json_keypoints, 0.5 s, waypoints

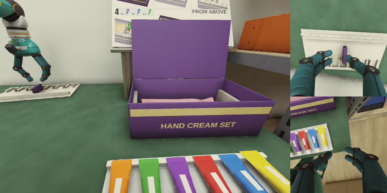R 373 -188 149, 1 1 -100, 32 -95 0, 32, tips 0 -25 146, 12 24 147, -12 24 147. L 464 646 76, 0 -1 -100, -58 81 -1, 32, tips 0 25 145, 12 -24 147, -12 -24 146. Base. Head 23 25. Camera 193 36 215, 84 35 -42, 39 -92 0
{"right": {"points": [371.6, -189.2, 269.4, 364.5, -163.7, 149.5, 380.9, -212.7, 149.3], "thumb": [0.0, -25.1, 145.9], "index": [11.5, 23.6, 146.5], "middle": [-11.5, 23.7, 146.5]}, "left": {"points": [464.7, 647.3, 195.6, 449.3, 666.9, 75.4, 479.3, 624.7, 75.8], "thumb": [0.0, 25.1, 145.4], "index": [11.5, -23.9, 146.9], "middle": [-11.5, -23.6, 146.4]}, "base": [0.0, 0.0, 0.000], "head": [0.397, 0.438]}

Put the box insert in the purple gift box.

{"right": {"points": [371.8, -189.1, 269.3, 364.6, -163.6, 149.4, 381.0, -212.7, 149.2], "thumb": [0.0, -25.2, 145.9], "index": [11.5, 23.7, 146.5], "middle": [-11.5, 23.8, 146.5]}, "left": {"points": [462.8, 675.2, 199.8, 447.9, 696.2, 79.7, 478.0, 654.0, 79.8], "thumb": [0.0, 25.2, 145.4], "index": [11.5, -24.1, 147.0], "middle": [-11.5, -23.7, 146.2]}, "base": [0.0, 0.1, 0.000], "head": [0.399, 0.437]}
